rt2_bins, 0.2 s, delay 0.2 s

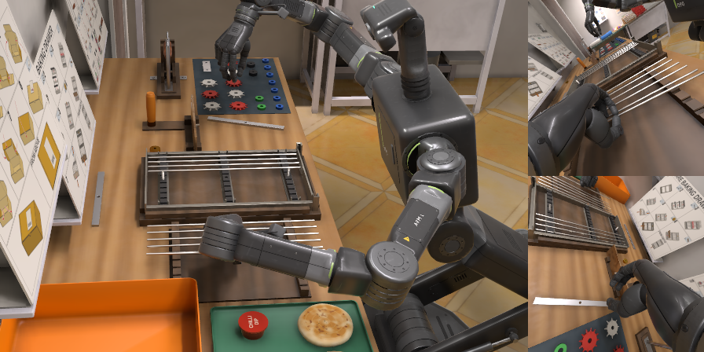R 474 -331 972, 0 0 -100, 63 77 0, 22, tips 15 28 124, 24 65 125, 6 65 125, -10 40 66, -21 40 59. L 516 279 850, -16 -26 -95, -1 97 -26, 0, tips 18 -37 106, 19 -52 108, 6 -43 68, -10 -41 61, -21 -39 55. Base. Camera 639 1454 1803, -12 -83 -54, -99 11 5

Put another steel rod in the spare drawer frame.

0 128 128 128 128 128 128 196 128 128 128 128 128 128 128 128 128 128 128 128 128 128 128 128 116 146 132 127 128 255 128 128 128 128 128 128 128 128 127 128 127 127 128 128 127 128 128 128
